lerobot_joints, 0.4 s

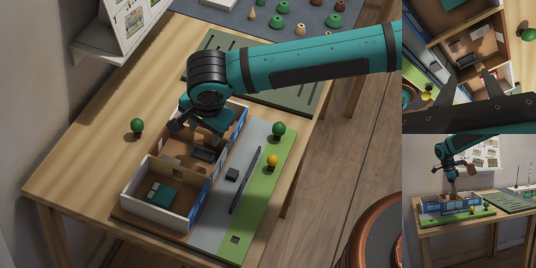R joints -3 7 100 -14 73 127, 722 -21 882, 1 -24 -97, 87 -49 13, 50. Camera 702 810 1830, 2 -66 -75, -99 -9 5
{"j1.pos": -2.8, "j2.pos": 7.4, "j3.pos": 100.2, "j4.pos": -14.3, "j5.pos": 73.0, "j6.pos": 127.1, "grip.pos": 45}

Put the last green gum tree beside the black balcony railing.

{"j1.pos": -0.5, "j2.pos": 15.5, "j3.pos": 90.6, "j4.pos": -19.4, "j5.pos": 75.1, "j6.pos": 130.3, "grip.pos": 45}
